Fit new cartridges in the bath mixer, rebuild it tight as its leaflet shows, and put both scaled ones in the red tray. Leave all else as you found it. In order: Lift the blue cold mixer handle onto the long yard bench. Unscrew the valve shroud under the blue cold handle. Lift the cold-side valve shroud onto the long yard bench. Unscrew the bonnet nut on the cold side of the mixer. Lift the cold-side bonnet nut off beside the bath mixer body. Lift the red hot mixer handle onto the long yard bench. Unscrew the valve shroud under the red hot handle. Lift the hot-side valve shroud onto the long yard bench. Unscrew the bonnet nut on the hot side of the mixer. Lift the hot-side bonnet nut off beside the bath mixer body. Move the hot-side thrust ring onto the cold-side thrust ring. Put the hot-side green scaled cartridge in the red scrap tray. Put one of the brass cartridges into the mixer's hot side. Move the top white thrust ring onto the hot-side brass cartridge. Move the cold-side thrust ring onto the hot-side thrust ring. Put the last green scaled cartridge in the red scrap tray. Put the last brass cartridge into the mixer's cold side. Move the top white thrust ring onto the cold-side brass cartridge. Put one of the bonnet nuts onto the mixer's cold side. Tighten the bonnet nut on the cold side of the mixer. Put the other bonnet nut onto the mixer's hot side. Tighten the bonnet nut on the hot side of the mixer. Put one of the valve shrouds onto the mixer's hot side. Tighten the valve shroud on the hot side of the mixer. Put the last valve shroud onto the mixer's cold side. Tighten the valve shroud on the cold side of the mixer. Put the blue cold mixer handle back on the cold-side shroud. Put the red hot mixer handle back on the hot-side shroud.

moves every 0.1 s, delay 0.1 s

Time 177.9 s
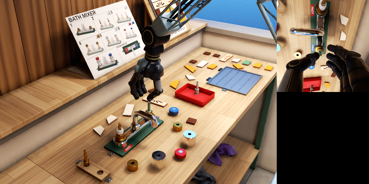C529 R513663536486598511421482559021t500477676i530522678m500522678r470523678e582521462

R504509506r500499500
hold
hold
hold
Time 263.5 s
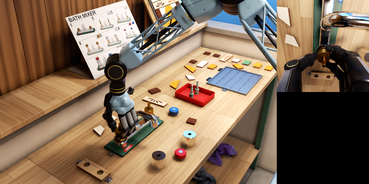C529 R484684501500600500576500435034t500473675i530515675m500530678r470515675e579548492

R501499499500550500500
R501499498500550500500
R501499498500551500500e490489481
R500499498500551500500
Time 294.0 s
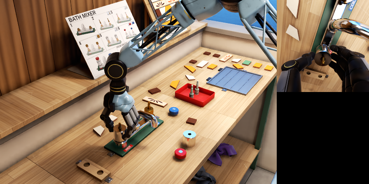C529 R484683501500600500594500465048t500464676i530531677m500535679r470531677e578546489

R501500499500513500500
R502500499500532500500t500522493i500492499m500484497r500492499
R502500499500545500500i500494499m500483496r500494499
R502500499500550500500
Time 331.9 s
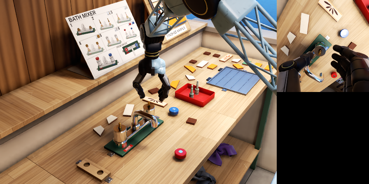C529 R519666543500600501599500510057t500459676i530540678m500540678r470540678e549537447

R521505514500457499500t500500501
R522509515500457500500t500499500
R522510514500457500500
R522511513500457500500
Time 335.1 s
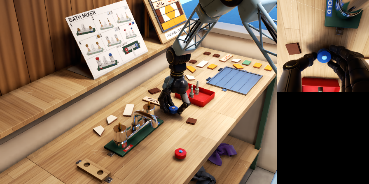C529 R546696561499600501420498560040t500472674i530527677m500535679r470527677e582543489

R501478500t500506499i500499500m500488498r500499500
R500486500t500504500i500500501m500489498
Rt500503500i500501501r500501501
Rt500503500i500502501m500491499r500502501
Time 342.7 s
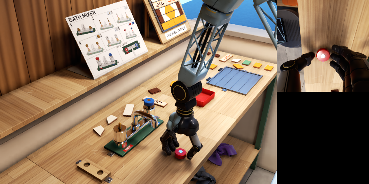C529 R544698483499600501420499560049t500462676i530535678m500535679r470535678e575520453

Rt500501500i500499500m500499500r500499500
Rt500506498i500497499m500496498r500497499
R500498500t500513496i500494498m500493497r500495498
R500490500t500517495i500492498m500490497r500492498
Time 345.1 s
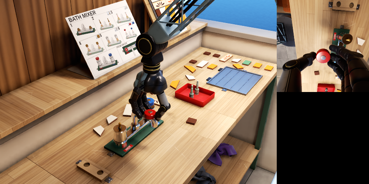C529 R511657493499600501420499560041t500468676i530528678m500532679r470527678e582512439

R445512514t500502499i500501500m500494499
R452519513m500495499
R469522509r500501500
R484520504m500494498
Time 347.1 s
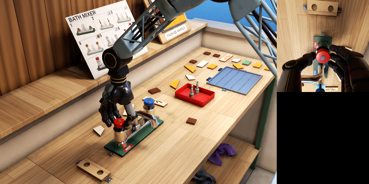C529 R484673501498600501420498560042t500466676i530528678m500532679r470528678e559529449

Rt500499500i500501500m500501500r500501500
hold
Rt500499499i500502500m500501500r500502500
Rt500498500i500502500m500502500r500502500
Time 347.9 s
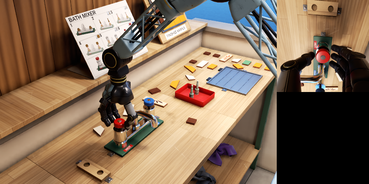C529 R484673501498600501420498560052t500461676i530535678m500537679r470535678e559529449

Ri500501500
hold
Rt500501500
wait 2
R500495500t500496500i500504500m500503500r500504500
R500488500t500493500i500508500m500507500r500508500
R500481500t500489500i500511500m500510500r500510500
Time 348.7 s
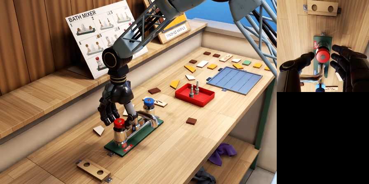C529 R484672501498600501420498560055t500460676i530538678m500538678r470538678e559529449

R503477498t500488500i500512500m500511500r500511500
R511471492499500499500t500488500i500512500m500512500r500512500
R522465483t500488500i500511500m500512500r500512500
R533463475t500489500i500510500m500511500r500511500
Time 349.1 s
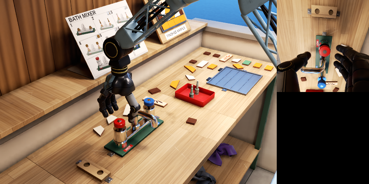C529 R487661499499600501420499560081t500447676i530552678m500552678r470552678e564524446

R539464470500500499500t500492500
R540468469
R538472471
R530479477499500498500
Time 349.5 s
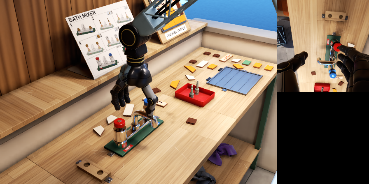C529 R503647486499600501420498560099t500438676i530560678m500560678r470560678e580511435

R521486484
R510494492
R503498498499500499500
hold
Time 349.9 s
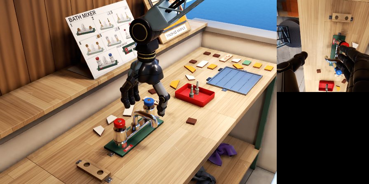C529 R510642480500600501420499560099t500438676i530560678m500560678r470560678e590506428

hold
hold
hold
hold
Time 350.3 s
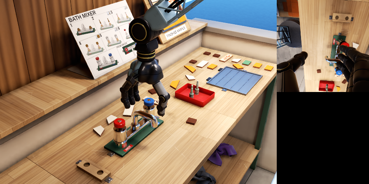C529 R510642481500600500420500560099t500438676i530560678m500560678r470560678e589506428

hold
hold
hold
hold
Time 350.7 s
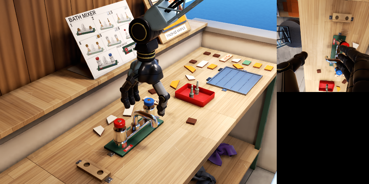C529 R510642481500600500420500560099t500438676i530560678m500560678r470560678e589506428

hold
hold
hold
hold
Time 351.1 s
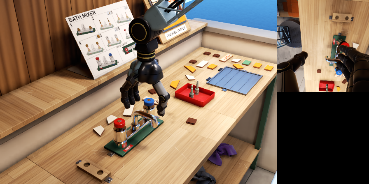C529 R510642481500600500420500560099t500438676i530560678m500560678r470560678e589506428

done
